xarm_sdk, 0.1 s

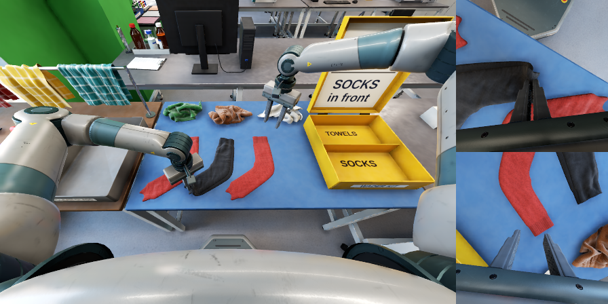R 635 -198 172, 1 0 -100, 65 76 1, 48. L 386 162 39, -5 6 -100, -61 79 8, 5. Base. Head 0 54. Camera 129 0 651, 58 0 -82, 0 -100 0
right.set_servo_cartesian([634.8, -197.5, 171.8, 179.6, 0.4, 139.8])
right.set_gripper_position(319)
left.set_servo_cartesian([386.3, 162.4, 39.2, 175.4, -0.1, -142.4])
left.set_gripper_position(36)
base.move(0.0, 0.0, 0.0)
head.move(0.0, 54.4)

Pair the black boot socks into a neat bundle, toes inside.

right.set_servo_cartesian([634.7, -197.6, 171.8, 179.6, 0.4, 139.8])
left.set_servo_cartesian([395.9, 150.5, 56.3, 169.9, 0.2, -142.4])
left.set_gripper_position(18)
base.move(0.1, -0.2, 0.0)
